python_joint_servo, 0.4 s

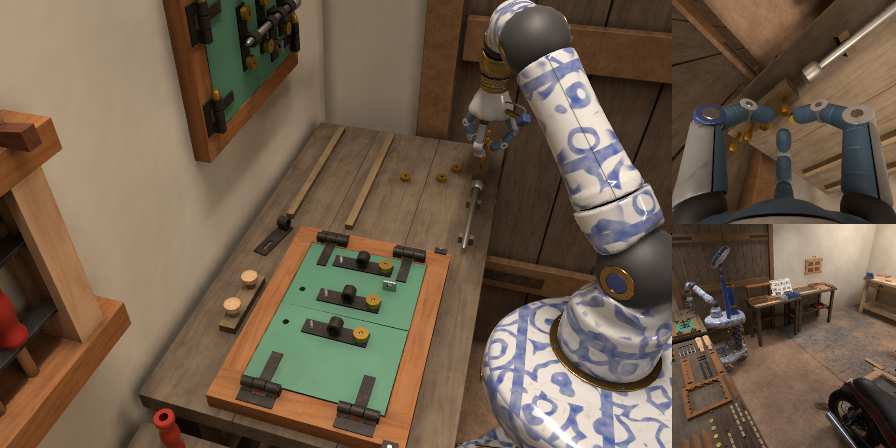R joints 37 44 -41 83 31 64 -104, 297 -473 880, -1 0 -100, 94 33 0, 23, tips 0 -20 132, 17 10 132, -17 10 132. Torso joints 464. Base. Camera 273 645 1557, 24 -73 -64, -95 -30 -1
arm.servo_j([0.649, 0.775, -0.723, 1.456, 0.536, 1.120, -1.807])
arm.gripper.move(0.023)
arm.move_thumb(0.000, -0.020, 0.132)
arm.move_index(0.017, 0.010, 0.132)
arm.move_middle(-0.017, 0.010, 0.132)
torso.move(0.464)
base.move(0.000, 0.000, 0.000)

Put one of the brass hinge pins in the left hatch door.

arm.servo_j([0.653, 0.790, -0.708, 1.479, 0.547, 1.082, -1.816])
arm.move_thumb(0.000, -0.020, 0.133)
